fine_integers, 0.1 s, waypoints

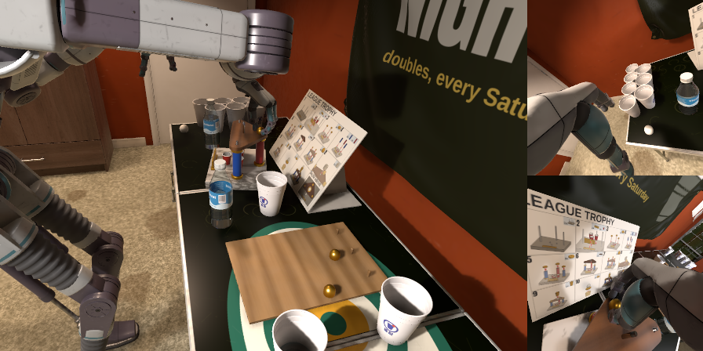R 642 170 177, 1 -1 -100, 57 -82 2, 22, tips 18 36 153, 34 77 154, 8 78 155. L 315 581 284, 2 2 -100, -87 -50 -3, 119, tips 21 14 152, 30 -130 154, 6 -130 154. Base. Camera 333 -846 624, 26 81 -52, 96 -28 5
64240,17043,17747,29818,9384,81,2170,1815,3566,15310,3380,7724,15404,792,7827,15462,31465,58137,28435,-26968,15581,-102,11900,2142,1353,15194,2991,-12961,15360,579,-13012,15448,0,0,0

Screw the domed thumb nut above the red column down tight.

64155,17011,17718,24761,19251,141,3462,2067,3059,15311,3380,8425,15404,893,8731,15424,31360,58049,28455,-26956,15670,-130,11900,2142,1353,15193,2992,-12960,15360,579,-13012,15448,4,-14,8
